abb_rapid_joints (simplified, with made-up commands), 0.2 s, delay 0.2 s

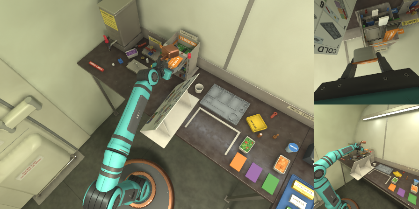R joints -9 -13 100 -29 37 34, 701 37 1190, 86 -16 -49, 18 98 0, 56. Base. Camera 76 -260 2041, 39 27 -88, 46 -88 -6
MoveAbsJ [-9.2,-13.2,100.3,-28.9,37.5,33.5], v10, fine, tool0;
g_MoveTo 55.8;
Set_base [0.0,0.0,0.0];

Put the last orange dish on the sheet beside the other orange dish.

MoveAbsJ [-14.7,-10.6,106.9,-44.8,33.0,52.6], v400, fine, tool0;
g_MoveTo 52.0;
Set_base [-0.1,0.0,0.0];
